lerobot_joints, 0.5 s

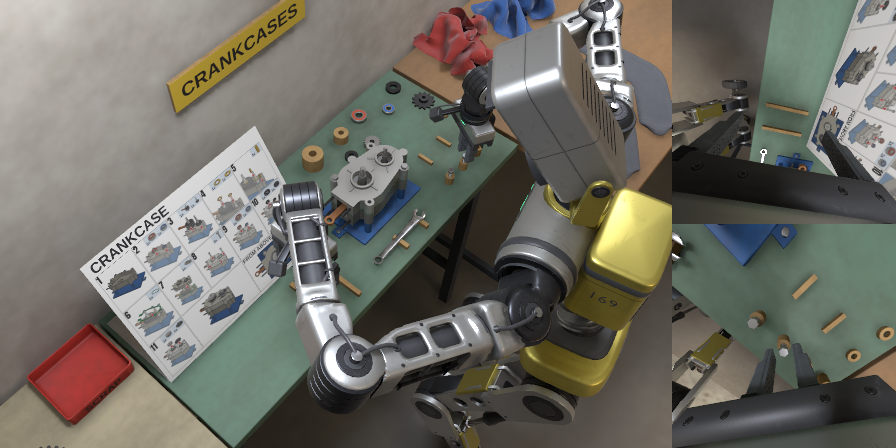R joints 92 74 -105 136 81 -81 13, 299 -262 56, 0 0 -100, 75 -66 0, 25. L joints 121 56 -112 110 107 -88 130, 407 247 192, 0 0 -100, 98 -19 0, 110. Torso joints 382. Base. Camera 40 769 1282, 28 -48 -83, -87 -50 0
{"right_j1.pos": 92.1, "right_j2.pos": 74.4, "right_j3.pos": -104.7, "right_j4.pos": 135.9, "right_j5.pos": 81.2, "right_j6.pos": -80.8, "right_j7.pos": 13.4, "right_grip.pos": 23, "left_j1.pos": 121.4, "left_j2.pos": 55.8, "left_j3.pos": -112.4, "left_j4.pos": 110.3, "left_j5.pos": 107.5, "left_j6.pos": -88.1, "left_j7.pos": 129.7, "left_grip.pos": 100, "t1.pos": 381.6, "forward.pos": 0.0, "left.pos": 0.0, "turn_left.pos": 0.0}

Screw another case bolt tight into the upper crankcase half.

{"right_j1.pos": 91.3, "right_j2.pos": 74.3, "right_j3.pos": -105.1, "right_j4.pos": 135.8, "right_j5.pos": 80.2, "right_j6.pos": -80.1, "right_j7.pos": 13.5, "right_grip.pos": 6, "left_j1.pos": 121.4, "left_j2.pos": 55.8, "left_j3.pos": -112.4, "left_j4.pos": 110.3, "left_j5.pos": 107.5, "left_j6.pos": -88.1, "left_j7.pos": 129.7, "left_grip.pos": 100, "t1.pos": 381.6, "forward.pos": -0.1, "left.pos": 0.0, "turn_left.pos": 0.0}
